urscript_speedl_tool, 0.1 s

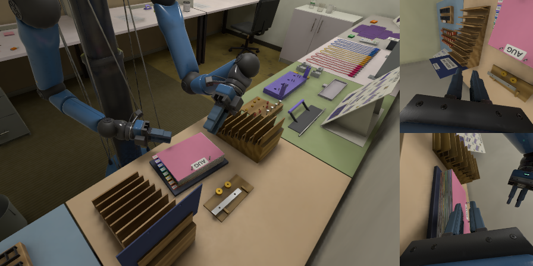R -92 565 572, 99 10 -7, 9 -99 -9, 17. L 54 415 467, -48 57 -67, 48 80 35, 20. Base. Camera 656, 3 68 73, 100 -5 0

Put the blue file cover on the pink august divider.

speedl(in_tool([0.005, 0.167, -0.013, 0.00, 0.00, 0.00]), a=5) # right
rq_move(170) # right
speedl(in_tool([-0.058, -0.026, 0.051, 0.14, -0.17, 0.66]), a=5) # left
rq_move(201) # left
set_base([0.000, 0.000, 0.00])
